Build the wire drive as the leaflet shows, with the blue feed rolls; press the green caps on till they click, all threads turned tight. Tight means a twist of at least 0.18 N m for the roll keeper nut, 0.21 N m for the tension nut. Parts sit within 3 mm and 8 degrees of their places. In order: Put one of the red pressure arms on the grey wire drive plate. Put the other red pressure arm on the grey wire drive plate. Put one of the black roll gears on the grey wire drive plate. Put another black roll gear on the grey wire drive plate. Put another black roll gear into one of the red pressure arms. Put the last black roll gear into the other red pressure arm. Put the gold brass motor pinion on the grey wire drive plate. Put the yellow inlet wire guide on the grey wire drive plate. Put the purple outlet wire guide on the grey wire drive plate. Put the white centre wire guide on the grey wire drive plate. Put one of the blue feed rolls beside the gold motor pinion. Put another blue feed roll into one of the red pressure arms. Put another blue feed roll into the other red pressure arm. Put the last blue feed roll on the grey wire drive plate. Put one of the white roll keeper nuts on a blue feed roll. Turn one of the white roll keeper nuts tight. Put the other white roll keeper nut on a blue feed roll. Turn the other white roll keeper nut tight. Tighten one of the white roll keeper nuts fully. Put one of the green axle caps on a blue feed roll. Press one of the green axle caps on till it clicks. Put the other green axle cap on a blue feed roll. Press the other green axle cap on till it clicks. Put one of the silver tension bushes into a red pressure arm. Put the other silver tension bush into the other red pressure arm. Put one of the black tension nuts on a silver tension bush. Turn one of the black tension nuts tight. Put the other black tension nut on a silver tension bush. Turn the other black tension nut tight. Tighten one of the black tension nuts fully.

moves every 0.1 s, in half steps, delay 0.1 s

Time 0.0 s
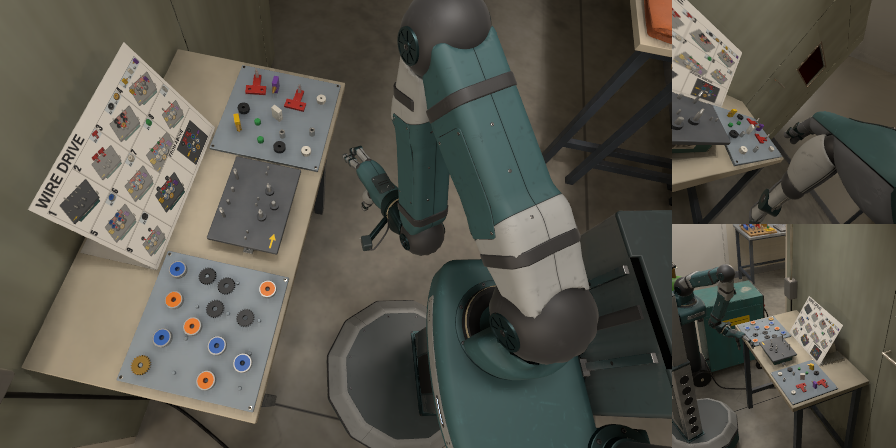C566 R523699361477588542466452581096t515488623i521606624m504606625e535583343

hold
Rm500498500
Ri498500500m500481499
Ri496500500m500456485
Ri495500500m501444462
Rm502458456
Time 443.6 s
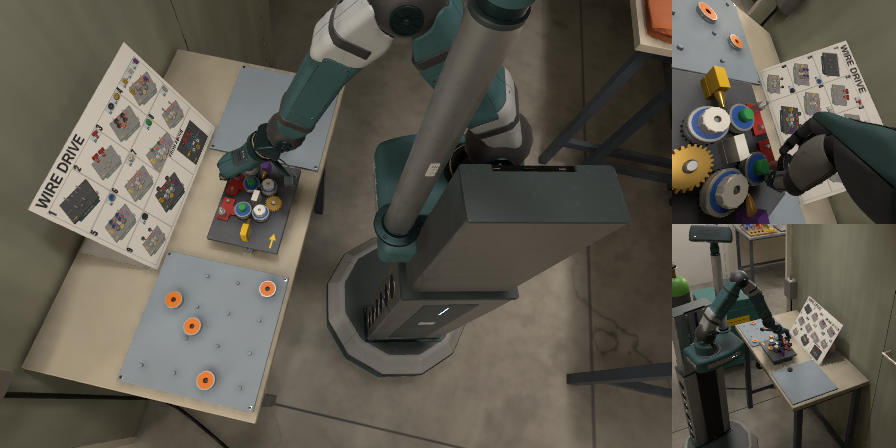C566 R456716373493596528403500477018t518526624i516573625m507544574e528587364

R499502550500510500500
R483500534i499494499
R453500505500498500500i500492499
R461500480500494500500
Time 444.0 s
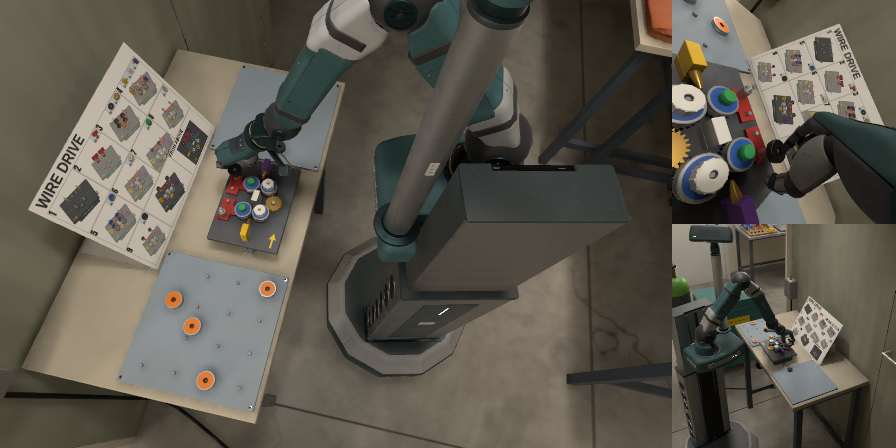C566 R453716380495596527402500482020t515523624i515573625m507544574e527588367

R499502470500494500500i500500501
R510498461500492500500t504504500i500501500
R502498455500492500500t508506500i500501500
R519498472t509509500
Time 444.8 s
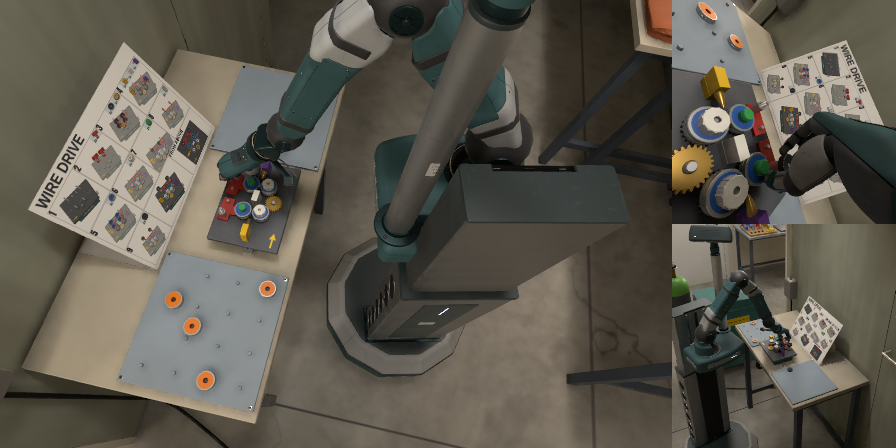C566 R456716373493596527403500477018t518525624i516573625m507544574e528587364

R499502550500510500500t498498500
R483500534i499494499
R451498506500498500500i499491499
R461500480500494500500i500497500
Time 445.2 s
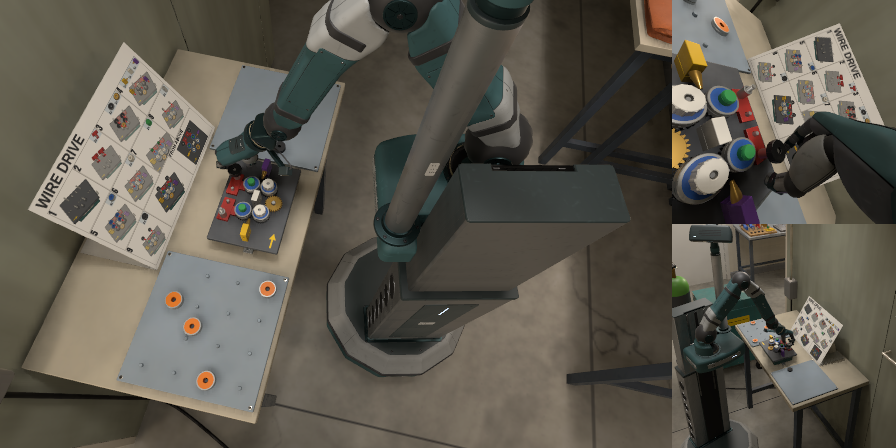C566 R453716380495596527402500482021t516523624i515573625m507544574e526588367

R501502469500494500500
R510498461501492502500i501501500
R501498456500492500500t508506500i500501500
R519498472500496500500t508509500
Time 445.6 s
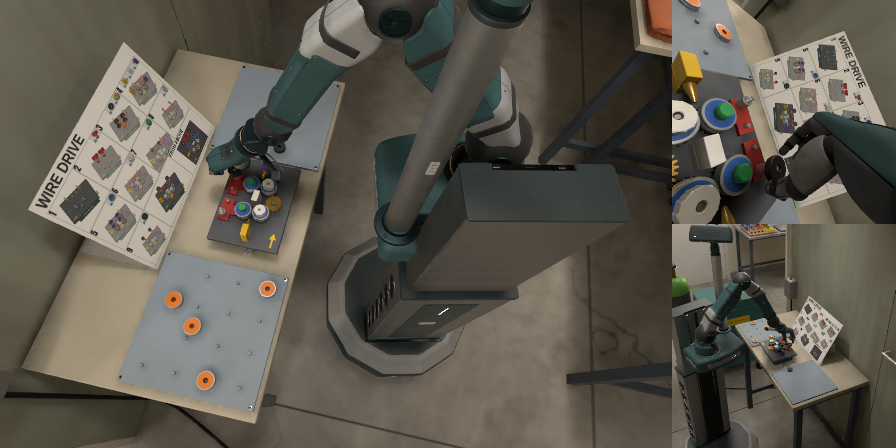C566 R449716375493596528403500477027t510515624i515571625m507544574e525589365

R550500499500502500500t506512499
R540500522500506500500t501504499
R502498532500508500500t499500500
R488502540500508500500t498497500
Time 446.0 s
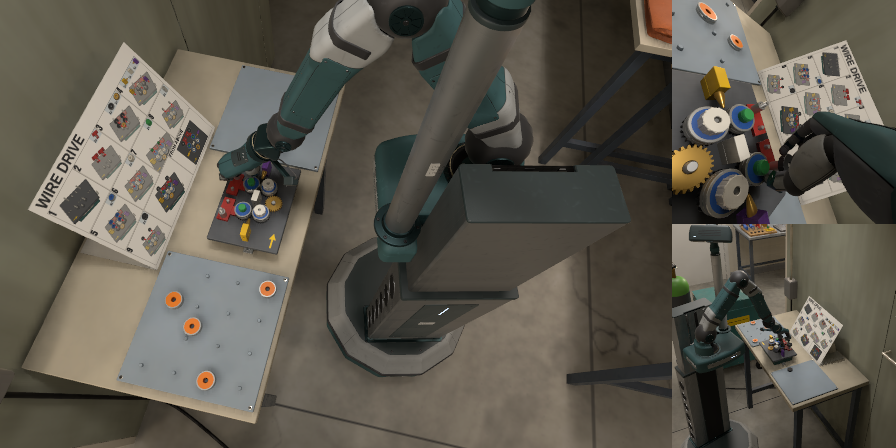C566 R456716373493596527403500477018t518525624i515573625m507544574e528587364

R499502550500510500500i499497500
R499500534t499498500i499494499
R482498506500500500500i500492499
R477500493i500494499
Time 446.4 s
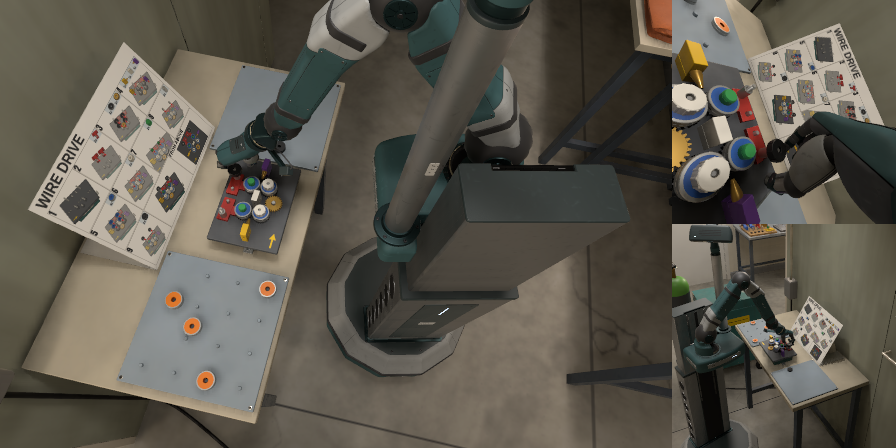C566 R454716380495596527402500482022t516523624i515574626m507544574e527588367

Ri500498500
Ri500501500
hold
R500498500t499496500i500505500
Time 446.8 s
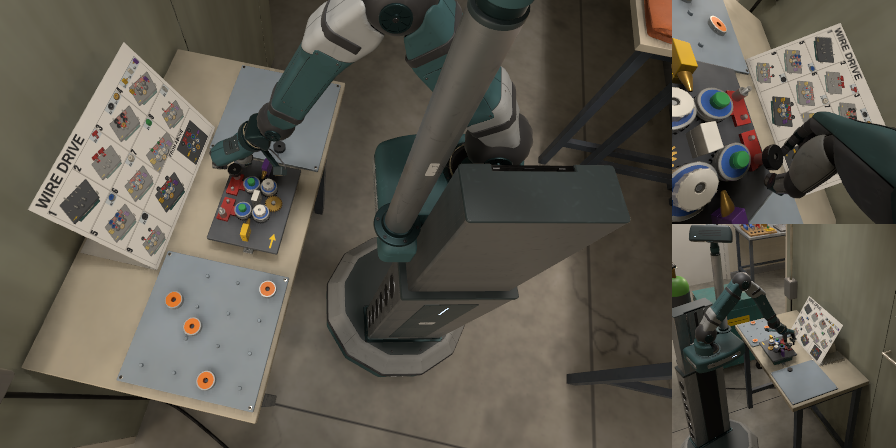C566 R451716380495596528402500481020t516522624i515570625m507544574e526589367

R499486506500502500500
R502472516497506500500
R510470538493516501500
R514478563491526502500
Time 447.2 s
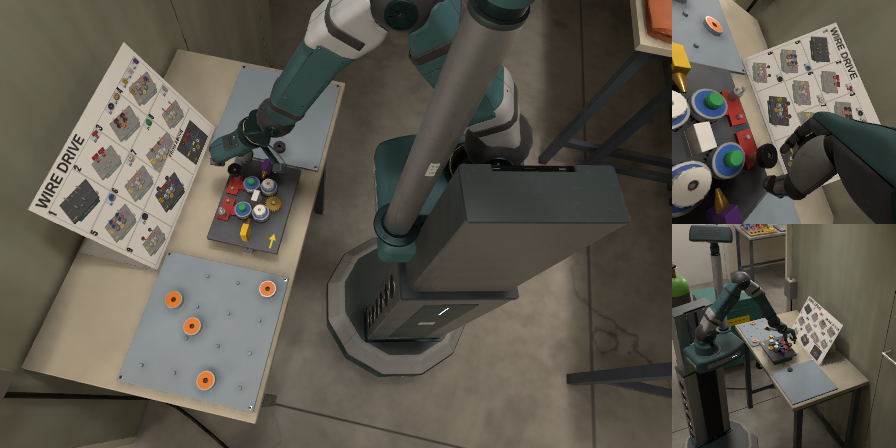C566 R451713381495596527401500483025t515519624i515574625m507544574e528587367

R517486579488530502500
R517490583488532502500
R520492586490532503500
R521494588490532503500
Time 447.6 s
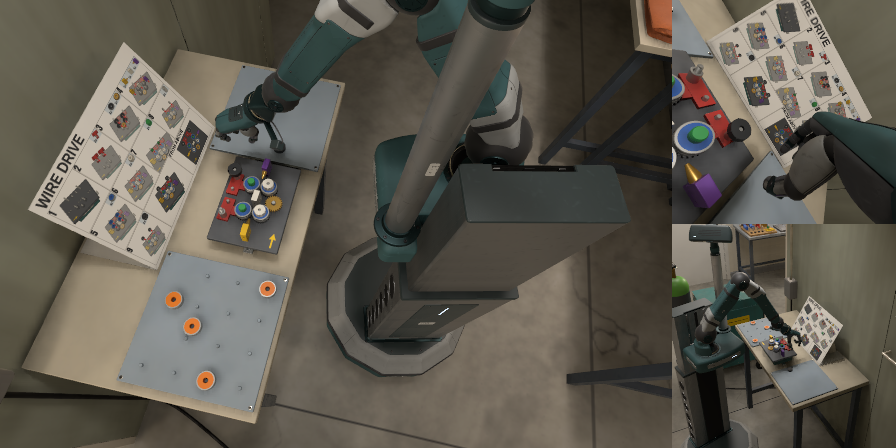C566 R454709396499598520400498505026t515518624i515575625m507544574e532585373

R520496589490532503500
R521498588490532503500
R522498589491534505500
R524498591491534505500
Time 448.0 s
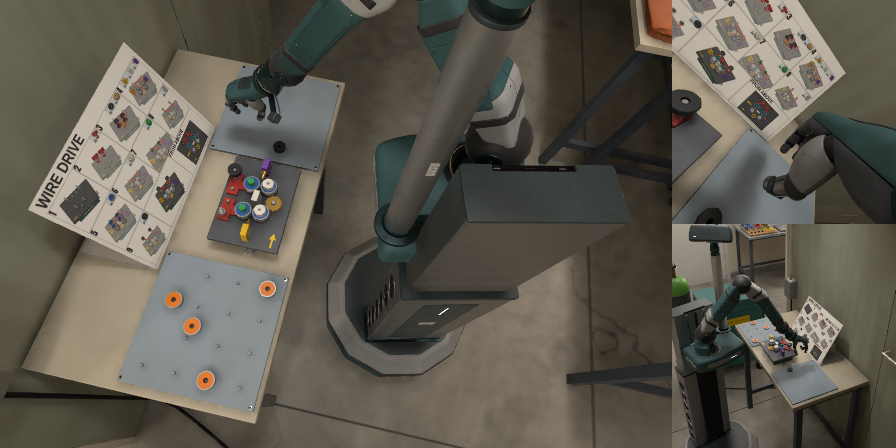C566 R458709412501599513404497527026t515518624i515575625m507544574e534586380

R522498592491532505500
R524500591491532505500
R524500591491532507500
R525500593491532507500
